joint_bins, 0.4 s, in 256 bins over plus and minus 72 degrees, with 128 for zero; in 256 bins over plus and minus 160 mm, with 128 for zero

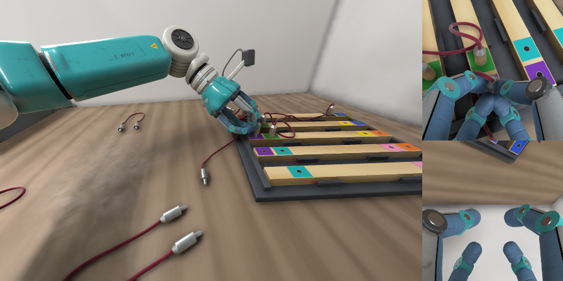R joints 42 95 -25 123 71 -82 59, 460 -457 207, 51 -23 -83, 81 -20 55, 35, tips 0 -24 123, 24 0 123, 0 24 123, -24 0 123. L joints 64 11 -48 65 -86 71 -103, 461 -109 50, -27 -71 -65, -80 -22 57, 1, tips 0 10 121, 14 0 123, 0 -4 118, -5 0 119. Torso joints 366. Base. Head -3 32. Camera 167 -5 199, 85 -4 -52, -5 -100 0

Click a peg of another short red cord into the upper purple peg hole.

128 128 128 128 128 128 128 69 128 128 128 128 128 128 128 128 128 128 128 128 128 128 128 128 128 128 128 0 128 122 118 123 128 113 128 134 115 134 128 115 128 128 128 128 128 128
